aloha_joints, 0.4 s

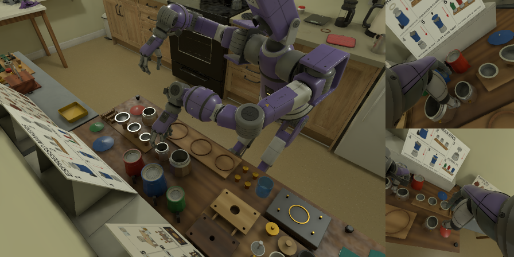R joints 131 84 -80 120 81 -79 36, 460 -341 303, 0 0 -100, 100 0 0, 36, tips 15 21 125, 24 72 126, 6 72 125, -10 40 66. L joints 104 0 -84 77 39 -91 87, 570 -107 118, -1 0 -100, -98 -20 1, 74, tips 14 -2 125, 24 -91 126, 7 -91 125, -10 -40 66. Torso joints 414. Base. Camera 865 512 832, -42 -58 -70, -81 59 0
[1.819, -0.008, -1.471, 1.351, 0.684, -1.595, 1.522, 0.77, 0.014, -0.002, 0.125, 0.024, -0.091, 0.126, 0.007, -0.091, 0.125, -0.010, -0.040, 0.066, 2.279, 1.471, -1.388, 2.094, 1.419, -1.387, 0.630, 0.37, 0.015, 0.021, 0.125, 0.024, 0.072, 0.126, 0.006, 0.072, 0.125, -0.010, 0.040, 0.066, 0.414, 0.000, 0.000, 0.000]

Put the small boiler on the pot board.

[1.812, -0.050, -1.476, 1.293, 0.667, -1.580, 1.524, 0.76, 0.015, -0.003, 0.125, 0.024, -0.091, 0.126, 0.007, -0.091, 0.125, -0.010, -0.040, 0.066, 2.279, 1.471, -1.388, 2.093, 1.419, -1.388, 0.631, 0.37, 0.015, 0.021, 0.125, 0.024, 0.072, 0.126, 0.006, 0.072, 0.126, -0.010, 0.040, 0.066, 0.414, 0.000, 0.000, 0.000]
